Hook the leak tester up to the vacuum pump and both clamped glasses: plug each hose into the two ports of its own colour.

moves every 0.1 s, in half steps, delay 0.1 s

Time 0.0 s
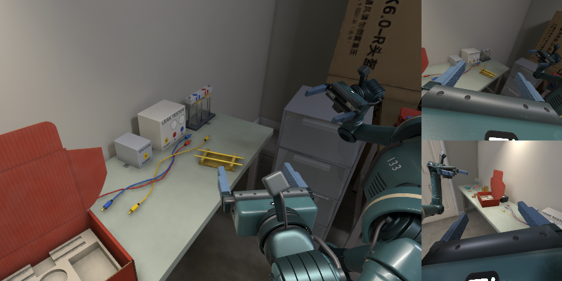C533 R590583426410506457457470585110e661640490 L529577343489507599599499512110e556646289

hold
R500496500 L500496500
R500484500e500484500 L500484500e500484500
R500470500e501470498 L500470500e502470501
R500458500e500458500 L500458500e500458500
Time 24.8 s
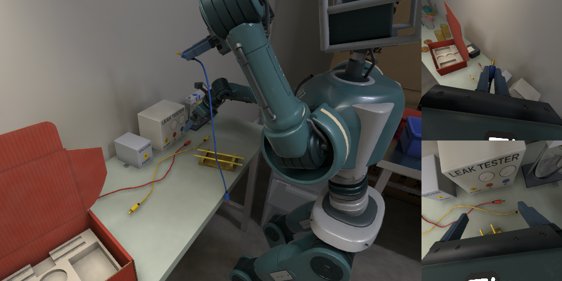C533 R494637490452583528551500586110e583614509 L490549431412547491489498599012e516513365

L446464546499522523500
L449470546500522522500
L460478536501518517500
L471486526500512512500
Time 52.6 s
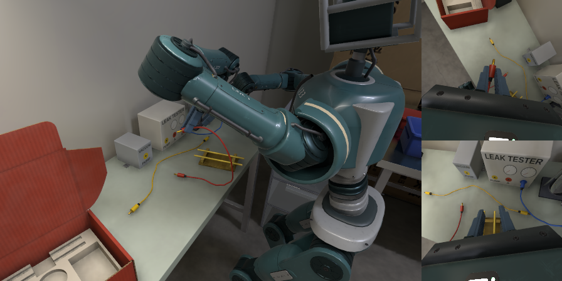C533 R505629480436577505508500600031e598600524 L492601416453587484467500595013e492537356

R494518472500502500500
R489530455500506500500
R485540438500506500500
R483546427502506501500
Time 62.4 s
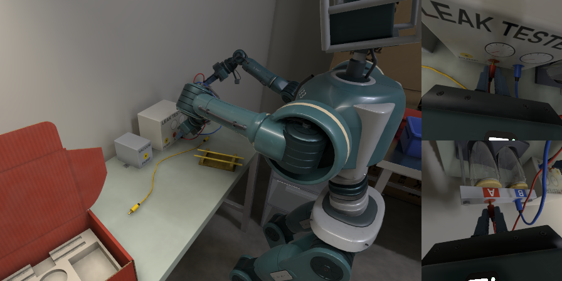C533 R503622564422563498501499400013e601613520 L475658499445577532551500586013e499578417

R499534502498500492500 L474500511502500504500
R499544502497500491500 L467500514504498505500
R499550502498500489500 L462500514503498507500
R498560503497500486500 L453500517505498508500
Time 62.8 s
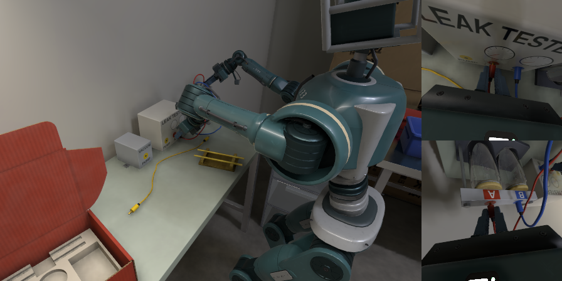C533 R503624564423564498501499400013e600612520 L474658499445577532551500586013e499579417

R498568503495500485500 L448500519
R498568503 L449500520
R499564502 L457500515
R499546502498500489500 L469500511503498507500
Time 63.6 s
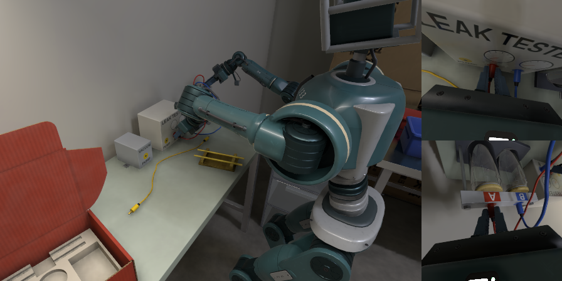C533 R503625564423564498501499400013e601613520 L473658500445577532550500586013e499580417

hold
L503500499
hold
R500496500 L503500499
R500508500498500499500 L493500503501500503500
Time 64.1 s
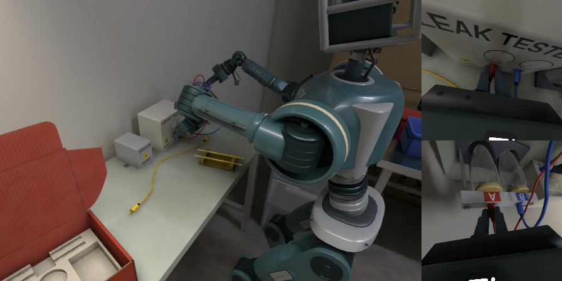C533 R503625564423564498501499400013e601613520 L473658500445577533551500586013e499579417

R499518502498500496518 L485500505501500503518
R500514500499500497500 L489500502
R500498500500500500500 L503502499
R500492500501500503500 L502502497500500500500
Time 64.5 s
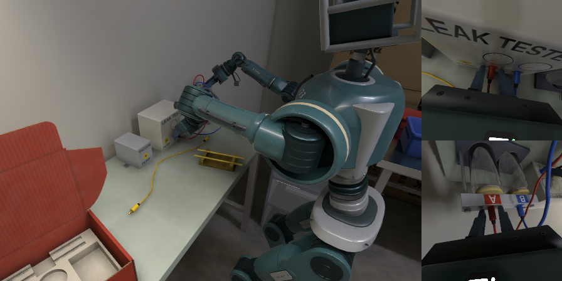C533 R503626564424565498501498400031e600613520 L472658500444576533551500586031e499580417

R500494500 L504500498
hold
hold
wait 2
R514488500e500502500 L509488494e500482500
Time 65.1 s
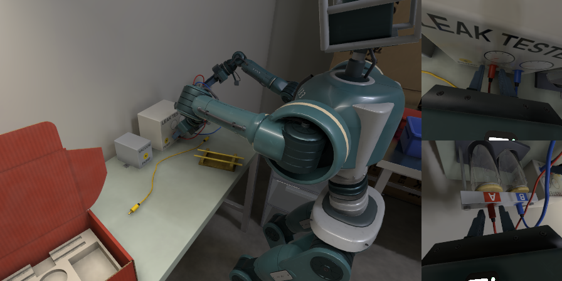C533 R503625564423564498501499400031e601613520 L472658500444576533551500586031e499580417

R532474499e522504507 L519472486
R546460492502498497500e537498517 L526458474500496500500
R551454483505494489500 L525456461498490499500
R540452464509490482500 L510468447498480499500
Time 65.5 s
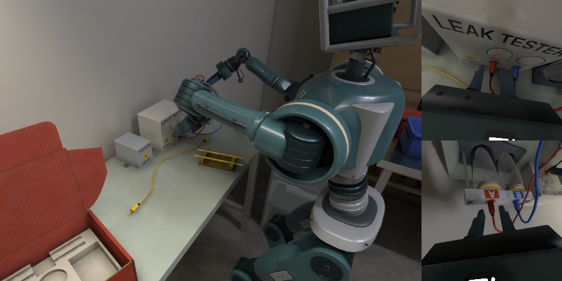C533 R510619563425566498502500400031e607613523 L477652496444576532549500587031e497571414

R526458448514486475496 L494486436500472500500
R516464442516482472500 L483496434500466500500
R512466441517482470500 L479502434498466499500e489490484
R512468441517482470500 L477504433498466499500
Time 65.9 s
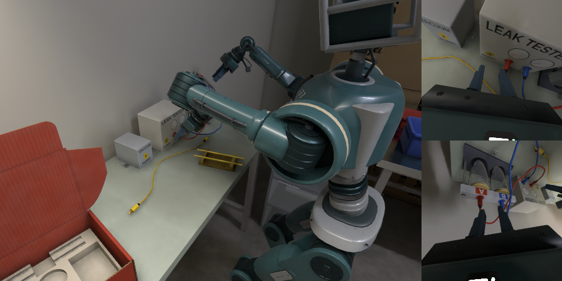C533 R516611554436577498512508401027e607608525 L476648484439576521532499595031e494568410

R512470441517482470500 L475504432499466502500
R511474443517482470500 L475504432499464502500
R508482443516482472500 L477506433498464499500
R504494446516482472500e474466500 L477506435498466499500
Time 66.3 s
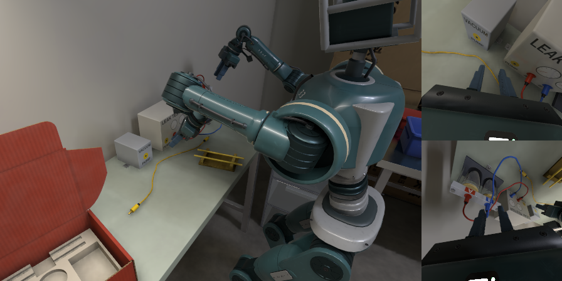C533 R518604541455589502527516405027e601601526 L471649469436576505507500600031e491567405

R503504447517482470500e482460502 L479504434500466500500
R501514451516482472500e482456502 L479502434500466500500
R498522451516482472500e479458499 L479504434498466499500
R495530452516484472500e475462494 L479506434497466501500e485514471
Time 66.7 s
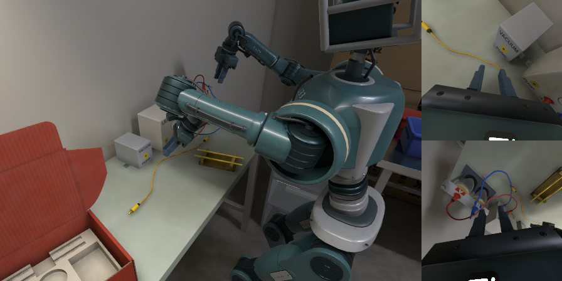C533 R519605528476597510546520413027e595590526 L466650453437577486478500597031e487568398

R494536453516484472500e470464490 L480504435499466502500e482518465
R492544457517482470500e467466486 L480504435500464500500e483516463
R489550457517482470500e460468481 L480504435500464500500e485510464
R489556457516482472500e454472475 L479504434500466500500e488502466
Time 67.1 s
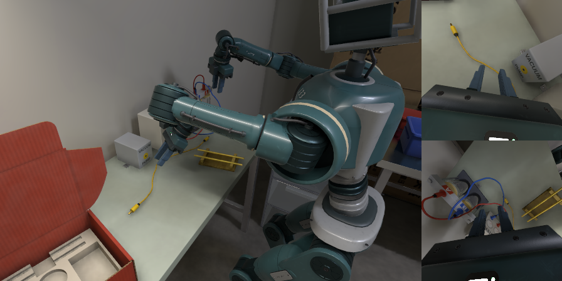C533 R517614518496598521561519423027e588583522 L461651438443577470453500588031e484571390

R488562456516482472500e450474470 L480504435500466500500
R486566460516484472500e446476463 L480502435500466500500
R484568461517484473500e441488455 L480504435498466499500
R482572462517482473500e436508444 L482506436498466499500
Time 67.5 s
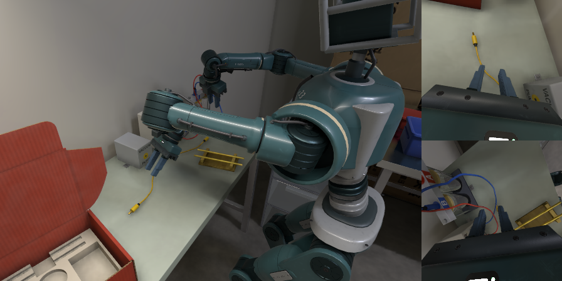C533 R515626510511594532572514432027e579579517 L458652426451577458434499576031e482571385

R482578462516482472500e434532436 L484506437498466499500
R481574464516484472500 L483502441500468500500
R482570465516484475500 L484500447499472502500
R485556471512488482500 L488502459499478502500
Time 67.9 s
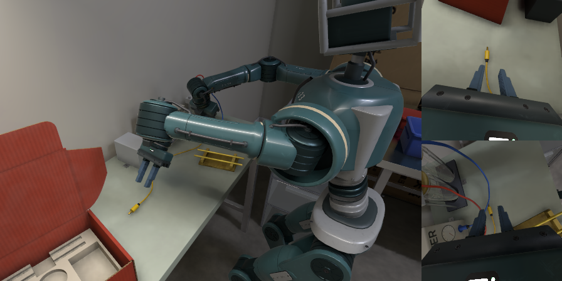C533 R511642502526585546582506443027e566584503 L454653412464577447418500557031e480573377

R490538482508492488500 L493504470500484500500
R494520491 L496500483500490500500
R498506496501498498500
hold
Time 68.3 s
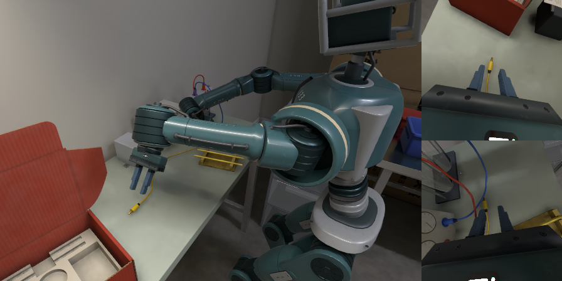C533 R508651497531579553586500449027e560589493 L452653405471577443411500545031e480574372

hold
hold
hold
R501514506 L496510495
R501528513 L495520490500502500500
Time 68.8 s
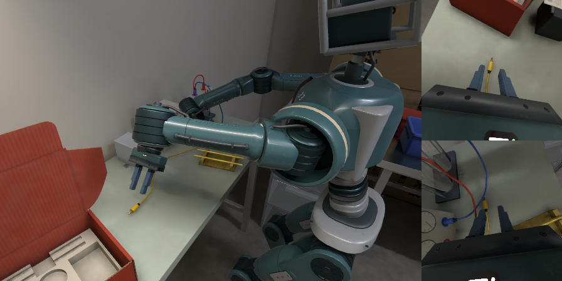C533 R508652498531579553586500449027e560590493 L452654405471577443411500545031e480574372

R500540522497498501500 L494526487
R497546527 L494528487e498520492
R492540531 L491530487e497532486
R489530528 L493532488
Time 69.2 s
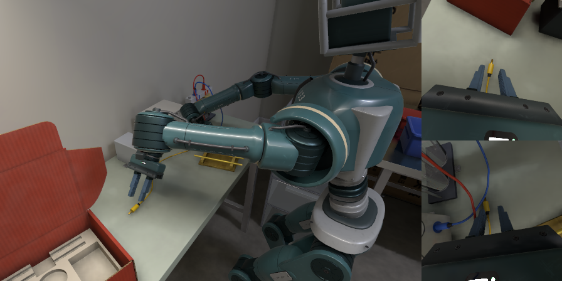C533 R508661504531579553587500450027e560595492 L451660402470577443411500546031e479579370

R492526523 L495532490500502500500
R499526516 L495528492
R503522514 L498522496
R503520509 L499518497
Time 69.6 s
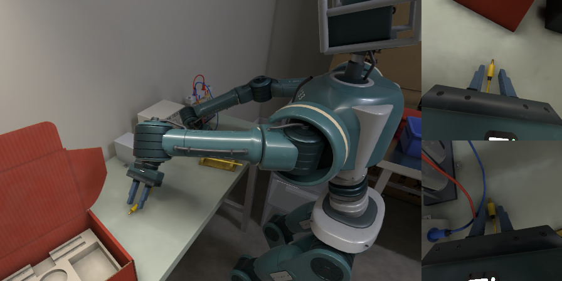C533 R507666508530579553587500450027e560598490 L450666400470577443412500547031e479582370

R503514507 L499512497
hold
hold
hold
R503502502501504498500
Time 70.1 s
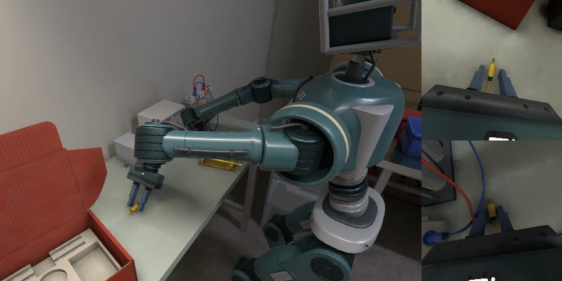C533 R507667508530579553587500450027e560598490 L450667400469576443412499547031e480583371

R505500503501506498473 L498502499498500499469
hold
R502500504
hold
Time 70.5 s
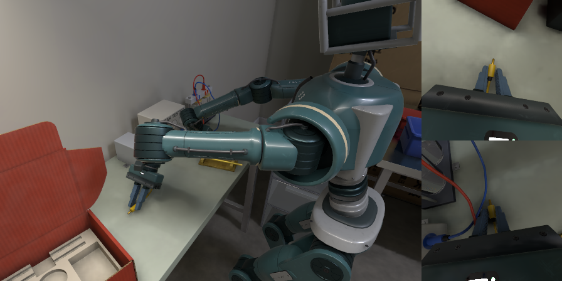C533 R508667509532579553585500448015e560598490 L449667400469576443412500547014e479583371

hold
hold
hold
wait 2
R503486488 L504486500
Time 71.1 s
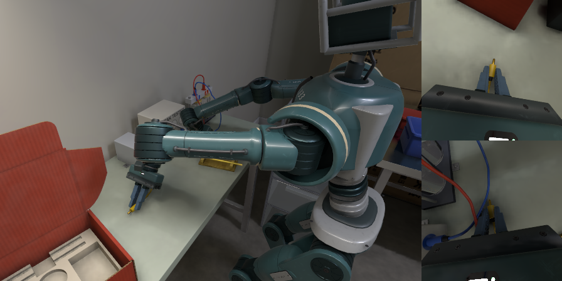C533 R508667509532579553585500448013e560598490 L449667400469576443412500547013e480583371

R506470475 L508466503501500498500
R507450467498494499500 L505444508504508500500
R504432464497486501500 L505436510504518500500
R495424478494476501500 L504446512505526503500
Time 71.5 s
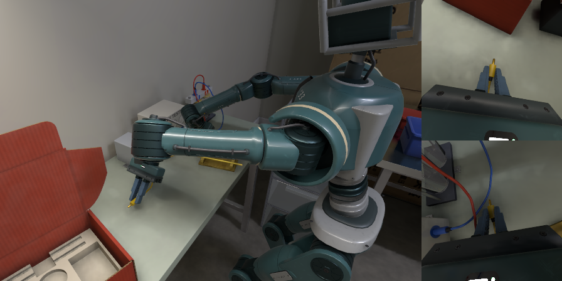C533 R509657502529579553588500453013e561592495 L451657401466577447415499553013e479577366

R488422492492470502500 L500462514508530503500
R482424498492466502500 L497474515508532503500
R482422498493464503500 L497476515508534503500
R482422498493466503500 L497476515508534503500e504498457
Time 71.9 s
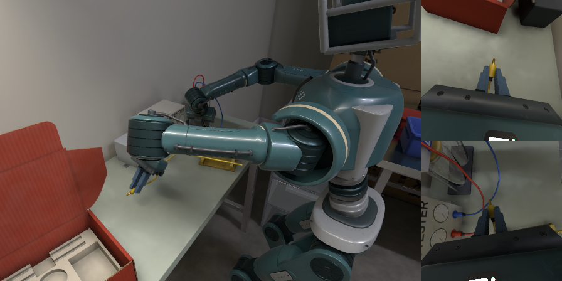C533 R506642501516582554596500473013e564583501 L450651404455579459428495569013e480573361

R482424498492466502500 L497476515508534503500
R480426494492464502500 L497478515508534503500
R481428493493464503500 L499476516508534503500
R479430489493466503500 L500478519509534501500
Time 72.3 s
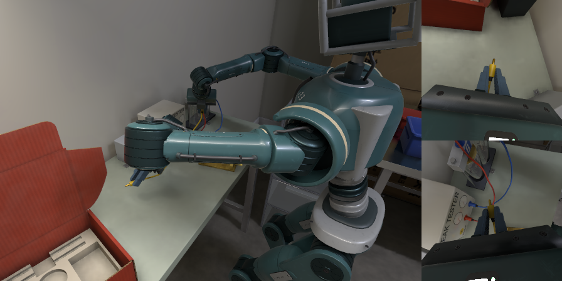C533 R502625500499586552600501500013e568573506 L450646407445580476448489585013e481572353

R478436483493466503500 L500480522511534502500
R475444479493466503500 L501482524509534504500
R474450474492466502500 L503484525508534503500
R468464461492464502500 L503486528508534503500
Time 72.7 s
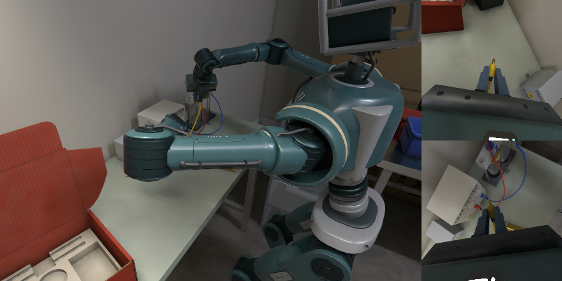C533 R497612496485588546597503526013e571566507 L450641412440580497472483594013e483571345

R463480450493464503500 L504488531508534503500e507494481
R460502448492464505500 L506490535509534501500
R461524453491464503500 L507492540509534501500
R464546467492464502500 L508496546511534502500
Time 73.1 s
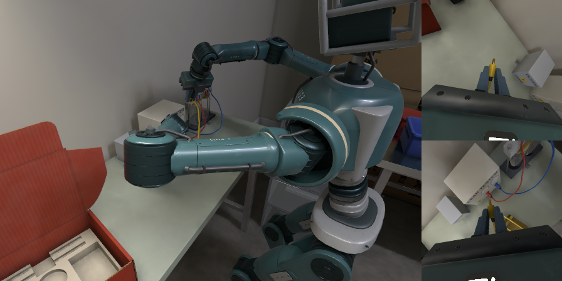C533 R489609485472590534586508551013e569564505 L451639419440579517497477597013e484570340

R467560481493466503500 L509500549511534502500
R469574492492466505500 L511502553508534503500
R473584502492466505500 L514504559508534503500
R476590508494466506500 L517506570509532501500e490498534
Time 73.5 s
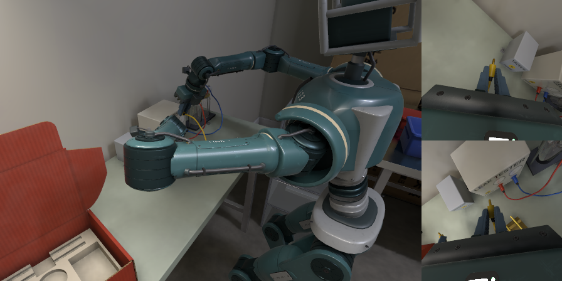C533 R482623482463590521570512571013e568573506 L453639431446576537523471593013e484572339

R476590508497470508500 L516514575509530501500e487498542
R480586506501478513500 L516526575506526502500
R483582504506486516500 L514542571506522502500
R485574505510492518500 L507554555504514500500
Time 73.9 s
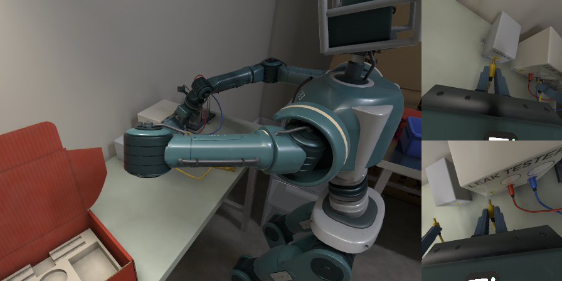C533 R477643484453587512553517583013e570585508 L457644447455573551542467584012e482572348

R489566502510498521500 L503560535503506499500
R493554500509500520500 L500554522e495528530
R494538498507500514500 L499540513e496518524
R497520501505500508500 L498522506
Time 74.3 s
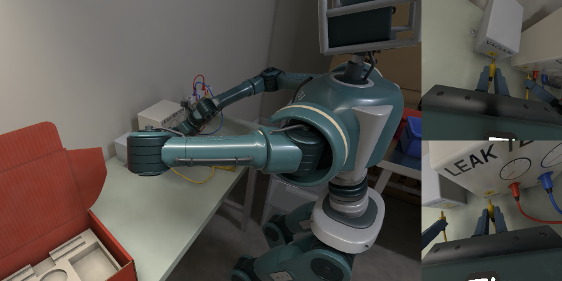C533 R475656484441579517549518585013e572594508 L457655454457572555546465582012e480580358

hold
hold
R500500500
L500502500
R491502506 L492506502
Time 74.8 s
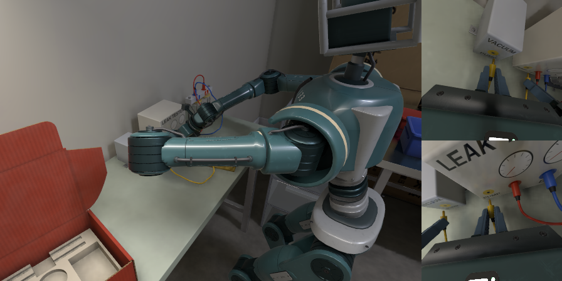C533 R475658484439577518549518586013e572596508 L457657455457572555546466582012e479581359

R484504511500498500500 L484510506499502502500
R480504513 L482508510
R481502511e490496489 L485504509502500501500
R482500510e490494489 L483502508
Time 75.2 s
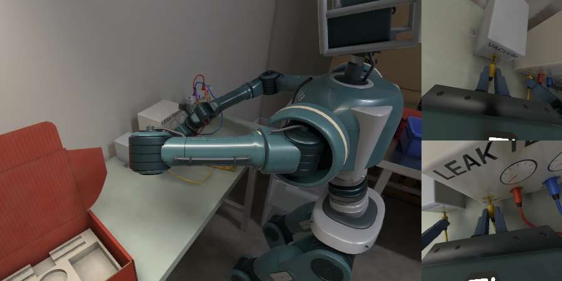C533 R471658486439578518548518586013e571597507 L454659456457572555547466581012e479582361

R486498507 L486500507
R491500506
L492500505500500500500
hold
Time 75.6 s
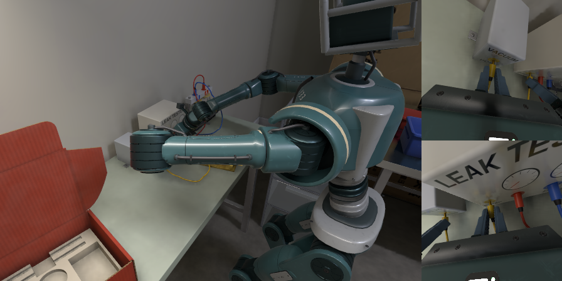C533 R470658487440578517548518586013e569596505 L452659457457572555547466581012e479582362

hold
R484500514502502504500 L480500509501498503500
R474502521504502505500 L468500513502498504500
R467502529504502505500 L459500516503496507500
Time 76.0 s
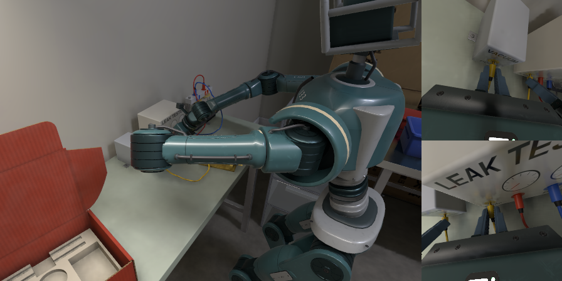C533 R469658488439577518548518586013e569596505 L451659457457572555547466581012e479582363

R464502534506502506500 L455500518
R464502534505504508500 L453500517503496507500
R470502528 L459500516
R481500519502502504500 L476500508501496506500
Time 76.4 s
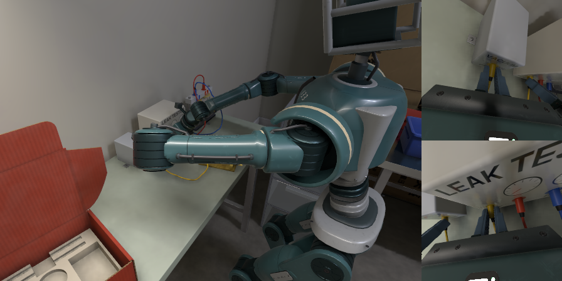C533 R467658488439577518548518586013e568597503 L450659458457571555547466581012e479582364

R491500511502500501500 L488500504501498503500e500496500
R497500505502498501500 L497500501500500500500
R503500499500498500500 L504500498
R504500498 L507500497500500500500
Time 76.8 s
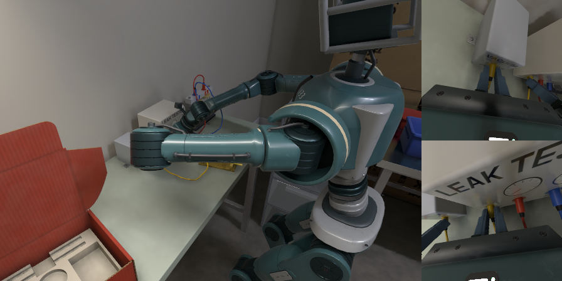C533 R467658488440578518548517586013e568596504 L450659458457572555547466581012e479582364

hold
hold
R494500506502500501500 L494500501500500500500
R489500510502500501518 L488500504502500501518
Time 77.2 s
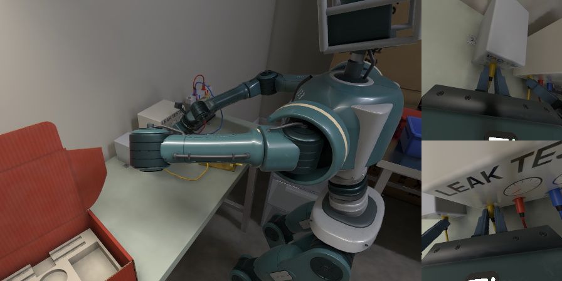C533 R467658488439577518548517586013e568596504 L450659458457572555547466581012e479582364

R493500507 L491500503
R501502498 L503502499498500499500
R504502500500500500500
L503498499500500500500
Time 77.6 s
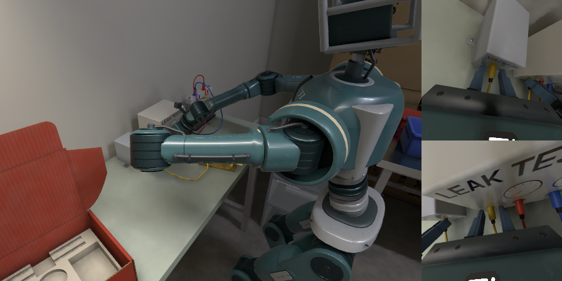C533 R467658489439577518548517586031e568596504 L449659458457572555547466581030e479582364

hold
hold
R511488498 L508490491
R520476494 L515476481
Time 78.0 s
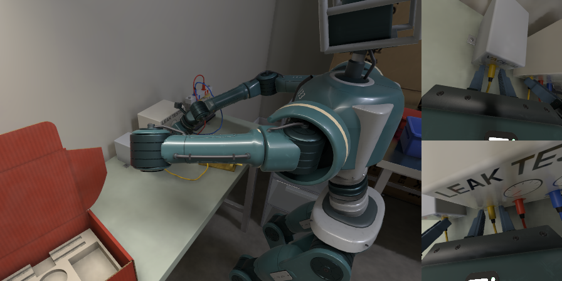C533 R467658488439577518548517586031e568596504 L450659458457572555547466581030e479582364

R532460492 L520462470
R541452491 L526456460
R553448496 L530452450e510468444
R560450499e539466542 L531452441
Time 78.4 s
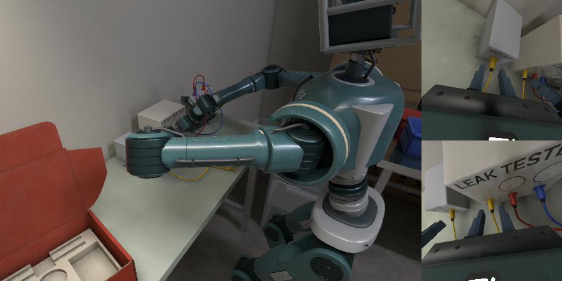C533 R477647487439577518548517586031e575591512 L455649449457571555547466581030e481577352

R565452502e542460542 L528456435e519490422
R563454505 L524460437e524506418
R552470505 L519472448e522502436
R533478505 L512478467
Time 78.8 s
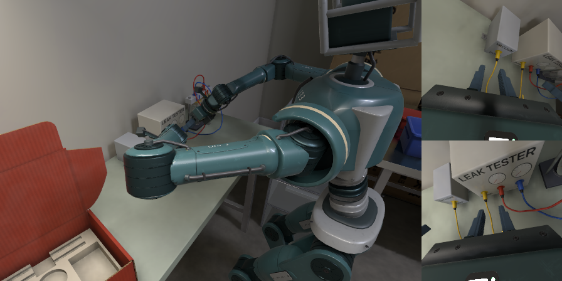C533 R490638487439577518548517586031e584584520 L461640436457571555547465581030e485575336

R517490504 L506492483
hold
hold
hold
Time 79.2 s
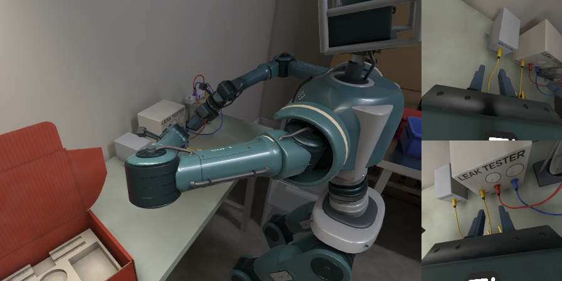C533 R492637488439577518548517586031e586583521 L462639434457572555547465581030e486575333

hold
hold
hold
hold
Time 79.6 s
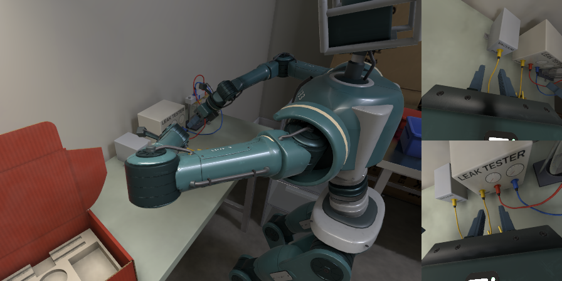C533 R492637488439577518548517586031e585583521 L462639434457572555547466581030e486575333

hold
hold
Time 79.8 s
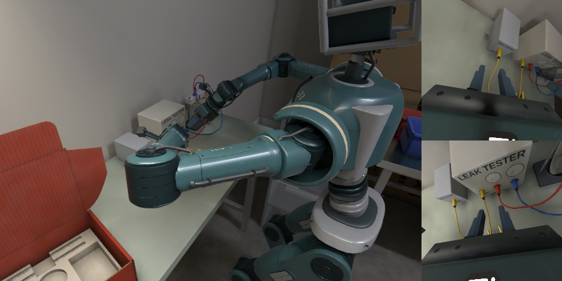C533 R492637488439577518548517586031e585583521 L462639434457572555547466581030e486575333

hold
hold
hold
hold
hold
hold
hold
hold
hold
hold
L500498500
done
